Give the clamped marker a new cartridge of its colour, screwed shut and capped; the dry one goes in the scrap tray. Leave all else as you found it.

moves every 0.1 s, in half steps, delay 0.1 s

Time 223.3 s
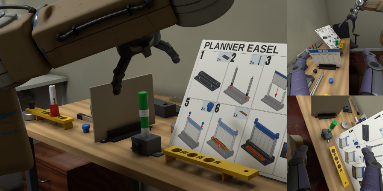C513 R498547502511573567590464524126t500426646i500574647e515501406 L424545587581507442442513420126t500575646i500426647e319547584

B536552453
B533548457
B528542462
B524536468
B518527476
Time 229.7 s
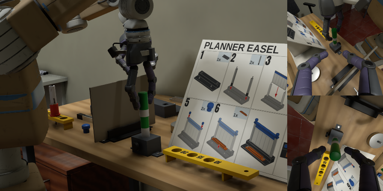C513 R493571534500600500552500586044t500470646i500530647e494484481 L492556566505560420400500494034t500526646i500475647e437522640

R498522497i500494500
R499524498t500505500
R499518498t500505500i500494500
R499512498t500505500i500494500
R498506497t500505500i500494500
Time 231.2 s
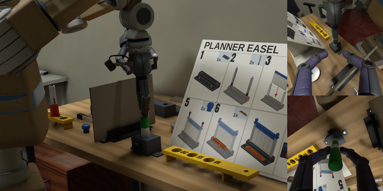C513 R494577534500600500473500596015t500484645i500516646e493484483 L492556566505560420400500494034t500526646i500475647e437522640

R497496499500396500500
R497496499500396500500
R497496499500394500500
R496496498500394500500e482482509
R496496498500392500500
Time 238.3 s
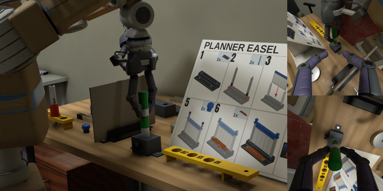C513 R494576534500600500549500587020t500481646i500518647e497489482 L492556566505560420400500494034t500526646i500475647e437522640

R499496498500390500500t500539476i500451463
R499496498500390500500i500452464
R499496498500390500500t500537477
R499496498500390500500t500536477
R499496498500390500500e483480506
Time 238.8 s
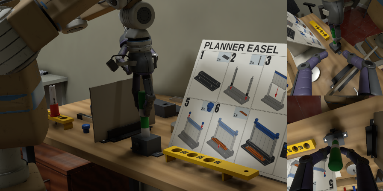C513 R494577533500600500451500587015t500484646i500516646e494484482 L492556566505560420400500494034t500526646i500475647e437522640

R499496498500390500500
R497496499500392500500
R497496499500388500500
R497496499500388500500e482480509
R497496499500392500500
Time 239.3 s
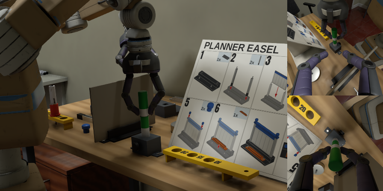C513 R494577534500600500400500503015t500485645i500517646e489479483 L492556566504560420400500494034t500526646i500475647e437522640

R498494497500390500500
R498494497500388500500
R498496497502392499500
R498496497502388499500
R498494497500388500500e499502503
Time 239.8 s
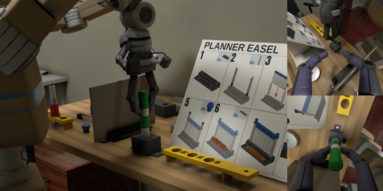C513 R494576534500600500446500416015t500485645i500517646e485475485 L492556566505560420400500494034t500526646i500475647e437522640

R498496497500390500500
R498496497500392500500e503504501
R498494497500390500500
R501496497500390500500e503504501
R500496496500388500500e504506500
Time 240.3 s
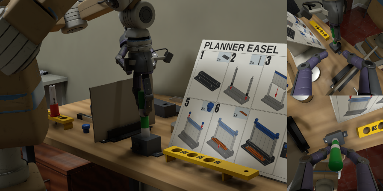C513 R493576534500600500543500410015t500484645i500516646e484474485 L492556566505560420400500494034t500526646i500475647e437522640

R500494496500388500500
R501496497500390500500e503502501
R501496497502390499500
R501494497502388499500
R501494497500396500500
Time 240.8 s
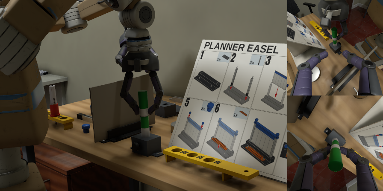C513 R493576534500600500600500491015t500484645i500516646e484474485 L492556566505560420400500494034t500526646i500475647e437522640

R501496497500434500500
hold
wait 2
Rt500520491i500472486
R502496499500504500500t500501500i500499500
R500496500500506500500t500498500i500502500
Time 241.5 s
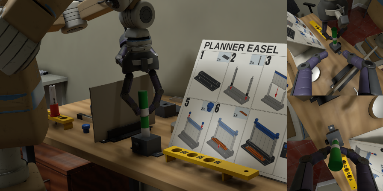C513 R493576534500600500595500530016t500484646i500517646e481472486 L492556566505560420400500494034t500526646i500475647e437522640

R499496498500514500500t500497500i500504500
R499496498500550500500t500493499i500507500
R499498498500590500500t500492499i500507500
R498498497500606500500t500494500
R498498497499608498500t500498500i500502500
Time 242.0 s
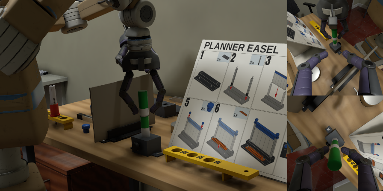C513 R494576534499600500600501493030t500476646i500523646e483474485 L492556566505560420400500494034t500526646i500475647e437522640

R498498497499612498500
R499498498502610499500
R499498498502610499500
R498498497500608500500
R498498497500608500500
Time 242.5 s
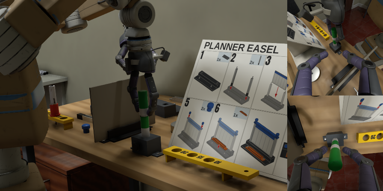C513 R494576534500600500545500411035t500474646i500525646e489479483 L492556566505560420400500494034t500526646i500475647e437522640

R498498497500612500500e513518499
R498498497500612500500
R499498498500610500500
R499498498500610500500
R499498498500612500500
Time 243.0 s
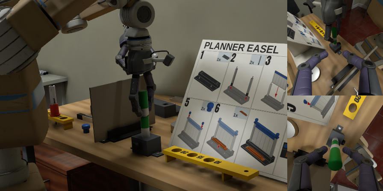C513 R494576534500600500448500415035t500474646i500525646e493484482 L492556566505560420400500494034t500526646i500475647e437522640

R498498497500608500500e510516501
R498498497500608500500
R499498498500610500500
R498498497500610500500e501506502
R498498497500608500500e497498502
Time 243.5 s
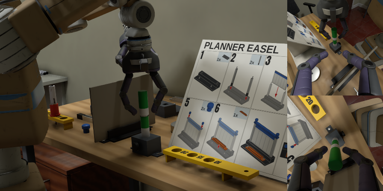C513 R494576534500600500400500502035t500474646i500525646e497489482 L492556566505560420400500494034t500526646i500475647e437522640

R498498497500610500500e497496502
R499498498500610500500
R499498498500612500500e501502502
R498498497502610499500
R498496497502612499500e498498501
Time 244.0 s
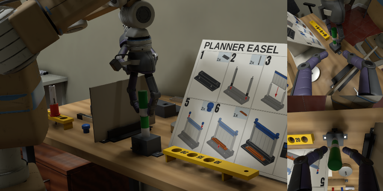C513 R494576534500600500449500586035t500474646i500525646e496488482 L492556566505560420400500494034t500526646i500475647e437522640

R499498498500612500500
R499498498500612500500e498500504
R498498497500610500500e498498501
R498496497502602499500
R499498498502564499500
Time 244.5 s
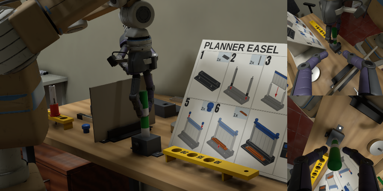C513 R494576534500600499549500587035t500474646i500525646e496488482 L492556566505560420400500494034t500526646i500475647e437522640

R498498497
R498498497500504500500
hold
R499498498
Rt500504500i500496500
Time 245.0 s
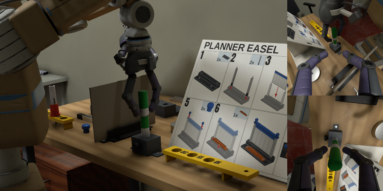C513 R494576534500600500572500570035t500474646i500525646e497490482 L492556566505560420400500494034t500526646i500475647e437522640

R499498498500498500500
R496498498500496500500t500504500i500496500
R496498498500494500500t500504500i500496500
R499496498500494500500t500504500i500496500
R499496498501496502500t500504500i500496500
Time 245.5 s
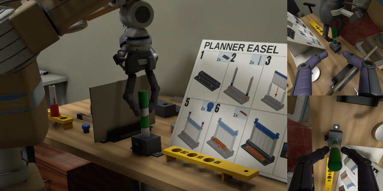C513 R493576534500600499569500572024t500479646i500520646e497489482 L492556566505560420400500494034t500526646i500475647e437522640

R498498497501488502500t500501500i500496500
R498498497502452499500t500499500i500496500
R499496498502412499500t500506498i500491497e489482502
R499496498500394500500t500521491i500471486
R498494497500390500500t500534481i500457470
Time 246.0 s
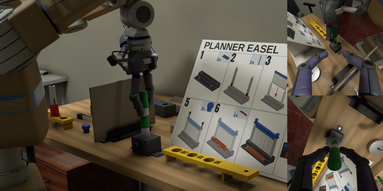C513 R494576534500600500530500595019t500481646i500516646e496487482 L492556566505560420400500494034t500526646i500475647e437522640

R498494497500392500500t500536478i500453465
R498494497500390500500t500536478i500453464e483478506
R499492498500390500500
R499490498500390500500
R499492498500388500500
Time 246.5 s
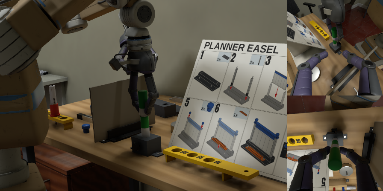C513 R493576534499600500434500575016t500483645i500516646e492482482 L492556566504560420400500494034t500526646i500475647e437522640

R499492498502392499500e481478507
R499492498502392499500
R499492498501390497500
R499492498499390498500
R499492498500390500500
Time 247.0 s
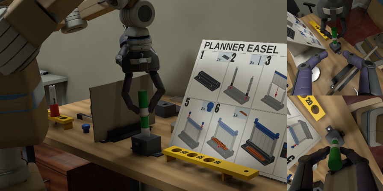C513 R493576534500600500401500483015t500484645i500516646e488477484 L492556566505560420400500494034t500526646i500475647e437522640

R499492498500390500500e477482509
R499492498500390500500e483488506
R499492498500392500500e492496502
R499492498502388499500e502500499
R499492498502388499500
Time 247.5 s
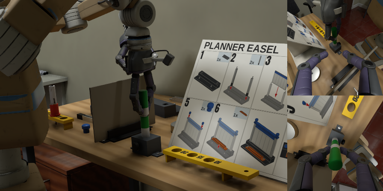C513 R494576534499600499464499407015t500484645i500516646e483474485 L492556566505560420400500494034t500526646i500475647e437522640

R499492498500392500500e501500502
R497492499500392500500e504504500
R499492498500390500500e502502499
R499492498502390499500e502502499
R499492498500388500500e497498499
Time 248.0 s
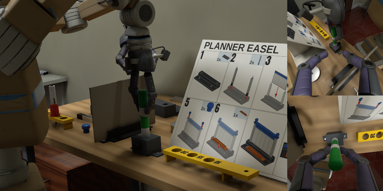C513 R494575534500600499561500421015t500484645i500516646e483474485 L492556566505560420400500494034t500526646i500475647e437522640

R498496497500388500500e501502502
R498498497500392500500
R498498497500390500500
R498498497500398500500
R498498497500434500500
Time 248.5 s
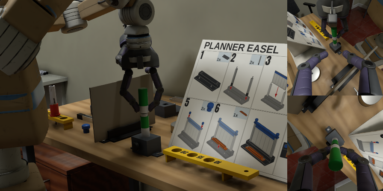C513 R494575534500600500599500511015t500484645i500516646e482472485 L492556566505560420400500494034t500526646i500475647e437522640

R498498497500478500500
hold
R499498498
R499496498
R499486498
R498474497
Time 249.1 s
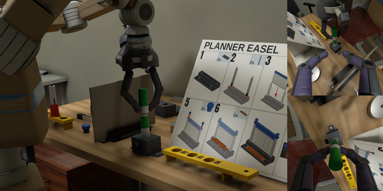C513 R494575534500600500595500530015t500484645i500516646e480471486 L492556566505560420400500494034t500526646i500475647e437522640

R499458494
R501446483500502500500 L497498495
R508446455500512500500 L498504485
R515452425500524500500 L500510469
R520470406499540503500e524488413 L501520448
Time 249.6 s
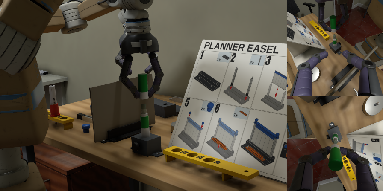C513 R494564530501600500596499526015t500484645i500516646e478465479 L492557565504560420400500494034t500526646i500475647e437522639

R520484401499552503500e542508407 L501530432
R516494415498546501500e541518421 L501536425
R510496440497534499500e528518446 L502536426
R505498469497520499500e516512476 L500532434
L500530446
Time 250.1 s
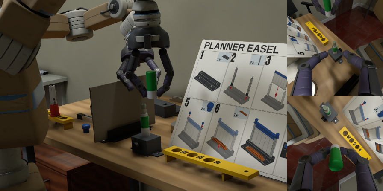C513 R500560508500600501599500490015t500484645i500516646e485465457 L493565548504560420400500495034t500526646i500475647e443530632

R497498499 L499522463
R497498499 L499514479
L497506490
hold
L497496499
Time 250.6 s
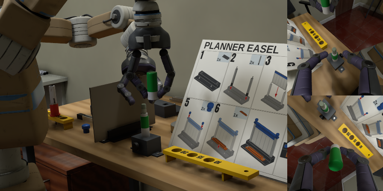C513 R500560507500600500599500486015t500484645i500516646e485466456 L493571539504560420400500495034t500526646i500475647e446534627

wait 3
L498498501
R498498501 L499498503
hold
hold
L497496499
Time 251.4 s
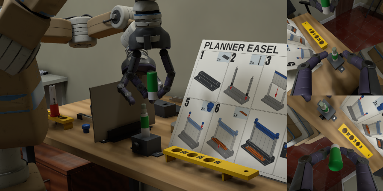C513 R500560507500600500599500487015t500484645i500516646e485466456 L493571539504560420400500494034t500526646i500475647e446534628

hold
Rt500534480i500452463 L497502495t500495500i500505500
L498508485
L499512479t500494500i500505500
L500510481t500495500i500505500
L499508487t500495500i500505500
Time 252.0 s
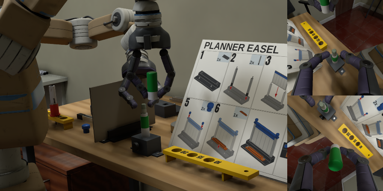C513 R500560507500600500599500487015t500484645i500516646e485466456 L493573536504560420400500495023t500520646i500480647e447535626

L499504494t500495500i500505500
L498500497t500495500i500505500
Lt500495500i500505500
Lt500495500i500505500
L497498499t500495500i500501500
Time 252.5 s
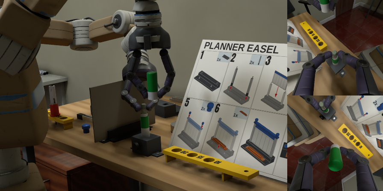C513 R500560507500600500599500487015t500484645i500516646e485466456 L494574535505560420400500494010t500512646i500486647e447536625

Lt500493497i500511495
Lt500480488i500531482
L499494498t500468478i500546465
L497490499t500466475i500549460
L497480499t500467477i500548461
L497466499
L497448499
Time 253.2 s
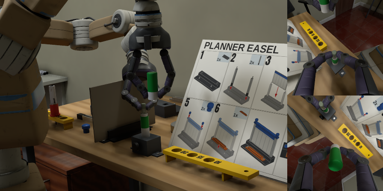C513 R500560507500600500599500487015t500484645i500516646e485466456 L494574535504560420400500494004t500509645i500488646e448536625

R497496499 L497432499
L498420501
L499414503
L498414504
L495414508501502497500e503440501
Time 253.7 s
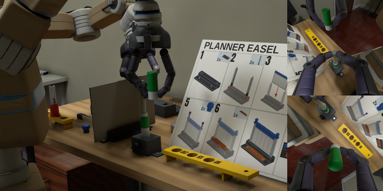C513 R500560507500600500599500487015t500484645i500516646e485466456 L494557535505560420400500494004t500509645i500488646e449527625

L485430530504510484500
L471470564511520465500
L463490588514530449500
L458494596517538440500
L457494594520546436500
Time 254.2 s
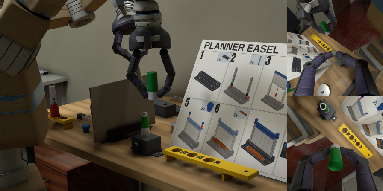C513 R500560507500600500599500487015t500484645i500516646e485466456 L489544547509564424403524509004t500509645i500488646e442516634

L457494594524552432500
L457496592525556433500
L458500589528558434500
L459506590529560433500
L461514589531562436500e424480532
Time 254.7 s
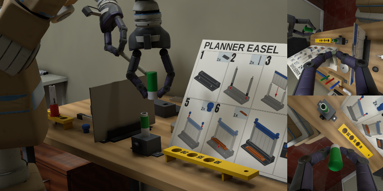C513 R500560507500600500599500487015t500484645i500516646e485466456 L478543573518571432450566556004t500509645i500488646e423512649

L463522588531564439500e422480526
L463528586533564443500e432496523
L468538585532560445500e438508517
L470546581531556451500
L472554578531552458500
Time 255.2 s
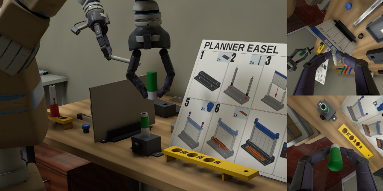C513 R500560507500600500599500487015t500484645i500516646e485466456 L468550597524578442527553581004t500509645i500488646e401510656

L476560573528546464500
L481568568525540471500
L483572564522534475500
L485574563521530478500
L488576561521526480500
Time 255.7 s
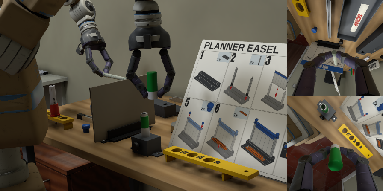C513 R500560507500600500599500487015t500484645i500516646e486466456 L462568618527582450570519569004t500509645i500488646e389516658

L489568551518522484500
L491552538513516487500
L493528523509510492500
L496510509
hold
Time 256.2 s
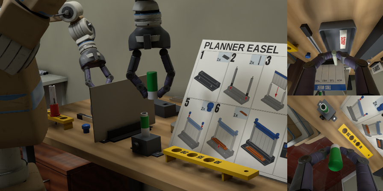C513 R500560507500600500599500487015t500484645i500516646e485466456 L460585631530585456583501556004t500509645i500488646e385520658

hold
L501506495
L504518495500498500500
L505532501500496500500
L505540504500494500500
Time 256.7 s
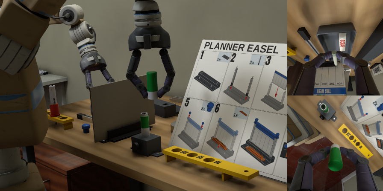C513 R500560507500600500599500487015t500484645i500516646e485466456 L460588631530585456582500557004t500509645i500488646e385521658

L504540502
L501534502
L500522500
L499512498
L499502498
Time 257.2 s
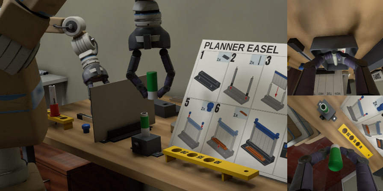C513 R500560507500600500599500487015t500484645i500516646e485466456 L461598632531585457581500559004t500509645i500488646e386524658

hold
hold
L500500496t500483491i500529484
L500496496t500501500i500501500
L499482498t500502500i500498500
L498466501t500503500i500496500
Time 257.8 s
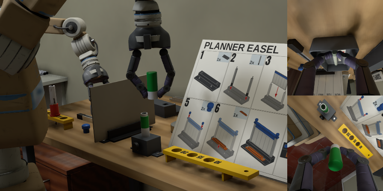C513 R500560507500600500599500487015t500484645i500516646e485466456 L461598632531585457581500559008t500511645i500487646e386524658

L500446500501502497500t500510500i500490500
L508434493504506495500t500515500i500487500
L535438474510522485500t500512501i500491500e529480501
L565454456513538476500t500505501i500496500e557480501
L583460445518550468500e572486496
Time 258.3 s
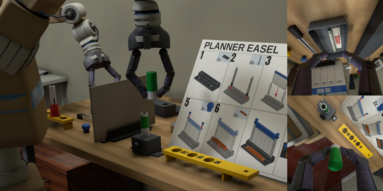C513 R500560507500600500599500487015t500484645i500516646e485466456 L467584629533584457587491549034t500525646i500475647e387520658

Re501502502 L586464441521556461500
L584464442524558459500
L585460444528562457500
L584462442531566455500
L587460442534568451500
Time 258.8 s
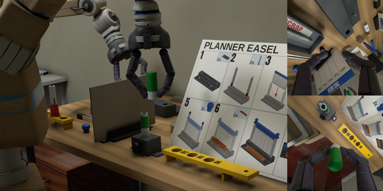C513 R500560507500600500599500487015t500484645i500516646e485466456 L490575614539581456588453492034t500525646i500475647e407516655

L585462444534568451500
L582464443536568452500
L586466441540568450500
L586468438542568449500
L585474439541566452500
